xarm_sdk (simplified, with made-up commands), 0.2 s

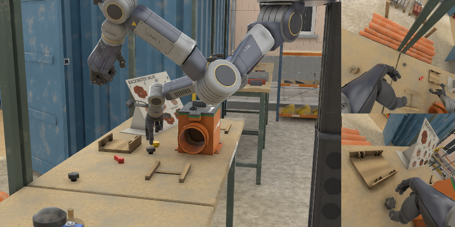R 573 -156 63, 0 0 -100, 36 -93 0, 52, tips 15 13 124, 24 80 126, 7 80 125, -10 40 66, -21 39 59. L 538 344 402, -7 -81 -58, -73 -35 58, 51, tips 15 -13 125, 24 -79 126, 6 -79 125, -10 -40 66, -22 -39 60. Base. Camera 90 1473 544, 23 -95 -21, -97 -24 0
right.set_servo_cartesian([573.0, -155.8, 62.7, 179.8, -0.1, 21.3])
right.set_gripper_position(459)
right.move_thumb(15.1, 13.4, 124.3)
right.move_index(24.0, 80.2, 125.7)
right.move_middle(6.6, 80.2, 125.2)
right.move_ring(-10.0, 40.3, 66.1)
right.move_little(-21.3, 39.2, 59.2)
left.set_servo_cartesian([537.8, 343.9, 402.2, 134.7, -35.0, -34.5])
left.set_gripper_position(452)
left.move_thumb(15.2, -13.3, 124.6)
left.move_index(23.7, -79.4, 125.7)
left.move_middle(6.1, -79.4, 125.4)
left.move_ring(-10.2, -40.0, 66.4)
left.move_little(-21.7, -39.4, 59.8)
base.move(0.0, 0.0, 0.0)

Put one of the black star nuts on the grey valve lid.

right.set_servo_cartesian([572.6, -156.2, 44.0, 179.9, -0.2, 21.3])
right.set_gripper_position(458)
right.move_thumb(15.1, 13.3, 124.3)
right.move_index(24.0, 80.3, 125.7)
right.move_ring(-10.0, 40.4, 65.6)
right.move_little(-21.0, 39.2, 59.2)
left.set_servo_cartesian([538.1, 343.7, 402.0, 134.7, -34.9, -34.5])
left.set_gripper_position(450)
left.move_thumb(15.3, -12.8, 124.6)
left.move_index(23.8, -79.3, 125.7)
left.move_middle(5.9, -80.1, 125.3)
left.move_ring(-10.3, -40.2, 65.6)
left.move_little(-21.2, -39.5, 59.5)
base.move(0.0, 0.1, 0.0)
